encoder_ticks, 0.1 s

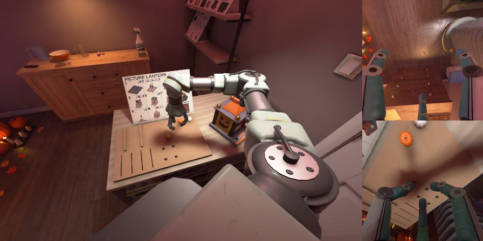R joints 76 60 -82 107 -132 107 25, 460 -335 135, 0 0 -100, -98 21 0, 37, tips 0 -27 147, 23 13 147, -23 14 147. L joints 54 95 -41 116 -125 125 -111, 308 503 277, 0 0 -100, 0 -100 0, 142, tips 0 82 147, 71 -41 147, -71 -41 147. Torso joints 410. Base. Head -40 46. Camera 86 -51 646, 53 -45 -72, -65 -76 0
2914,2726,1110,3261,549,3260,2332,37,0,-27,147,23,13,147,-23,14,147,2662,3131,1581,3371,625,3467,790,142,0,82,147,71,-41,147,-71,-41,147,410,0,0,2048,1591,2569

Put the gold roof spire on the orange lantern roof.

2889,2644,1092,3223,529,3227,2308,37,0,-27,147,23,13,147,-23,14,147,2662,3132,1580,3372,626,3466,791,142,0,82,147,71,-41,147,-71,-41,147,410,0,0,2048,1591,2569
